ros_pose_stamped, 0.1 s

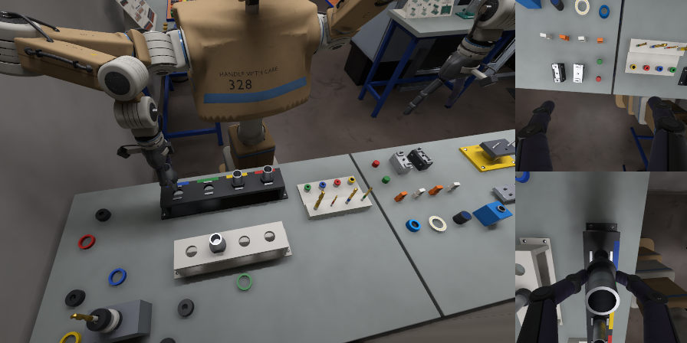R 278 -335 180, 0 0 -100, -99 14 0, 31, tips 0 -24 145, 0 24 146. L 367 420 334, 0 0 -100, 0 -100 0, 126, tips 0 75 146, 0 -74 147. Base. Camera 723 -219 738, -56 20 -81, 31 95 2
right_pose: {position: {x: 0.2776, y: -0.3355, z: 0.1795}, orientation: {x: -0.658, y: 0.753, z: 0.001, w: 0.001}}
right_gripper: {position: 0.0311}
right_thumb: {thumb_x: 0.0000, thumb_y: -0.0235, thumb_z: 0.1451}
right_index: {index_x: 0.0000, index_y: 0.0242, index_z: 0.1461}
left_pose: {position: {x: 0.3672, y: 0.4200, z: 0.3339}, orientation: {x: 1.000, y: 0.000, z: -0.001, w: 0.000}}
left_gripper: {position: 0.1261}
left_thumb: {thumb_x: 0.0000, thumb_y: 0.0745, thumb_z: 0.1460}
left_index: {index_x: 0.0000, index_y: -0.0741, index_z: 0.1465}
base: {forward: 0.0000, left: 0.0000, turn_left: 0.000}

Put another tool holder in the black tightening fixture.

right_pose: {position: {x: 0.2786, y: -0.3354, z: 0.1629}, orientation: {x: -0.657, y: 0.753, z: -0.002, w: -0.007}}
right_gripper: {position: 0.0166}
right_thumb: {thumb_x: 0.0000, thumb_y: 0.0035, thumb_z: 0.1334}
right_index: {index_x: 0.0000, index_y: -0.0145, index_z: 0.1265}
left_pose: {position: {x: 0.3674, y: 0.4201, z: 0.3338}, orientation: {x: 1.000, y: 0.000, z: -0.001, w: 0.001}}
base: {forward: 0.0001, left: 0.0000, turn_left: -0.001}
